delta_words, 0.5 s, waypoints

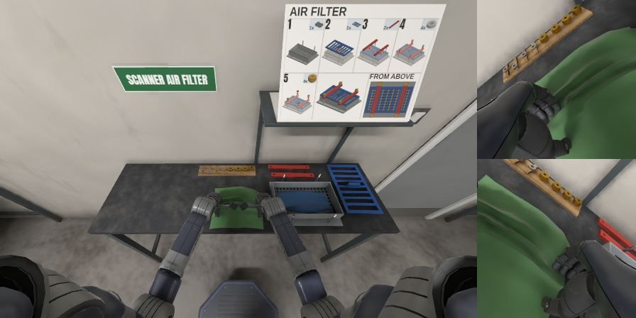R 97 771 353, -5 100 -8, 0 8 100, 45, tips 15 17 124, 21 77 125, 4 77 125, -13 77 122, -28 79 109. L -97 772 355, 5 100 -8, 0 -8 -100, 45, tips 15 -16 124, 21 -77 126, 4 -75 125, -12 -78 121, -28 -79 109. Base. Head 0 49. Camera 789, 0 75 66, 100 0 0

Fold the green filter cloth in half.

R left 2 away 2 tipaway 0 close 10t500507500i500493500m500500501r500493500l500493500 L right 1 up 1 away 1 tipleft 1 close 12t500493500i500508500m500505500r500508500l501509500 B500500500
